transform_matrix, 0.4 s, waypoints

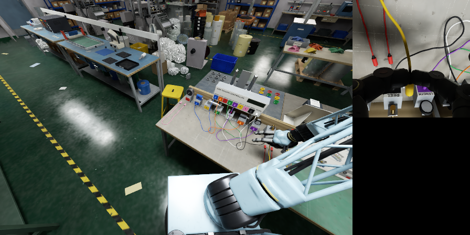R 381 -470 159, 27 -1 -96, 55 83 14, 0, tips 0 -14 158, 30 95 176, 0 8 161, -30 98 175. Base. Camera 18 200 901, 65 -3 -76, -5 -100 0
matrix: -0.792 0.547 0.271 0.381 0.564 0.825 -0.015 -0.470 -0.232 0.141 -0.963 0.159; gripper: 0.000; thumb: 0.000 -0.014 0.158; index: 0.030 0.095 0.176; middle: 0.000 0.008 0.161; ring: -0.030 0.098 0.175
base: 0.000 0.000 0.000

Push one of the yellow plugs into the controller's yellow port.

matrix: -0.787 0.544 0.291 0.408 0.568 0.823 -0.003 -0.372 -0.241 0.163 -0.957 0.159; thumb: 0.000 -0.011 0.156; index: 0.030 0.101 0.174; middle: 0.000 0.003 0.157; ring: -0.030 0.101 0.173
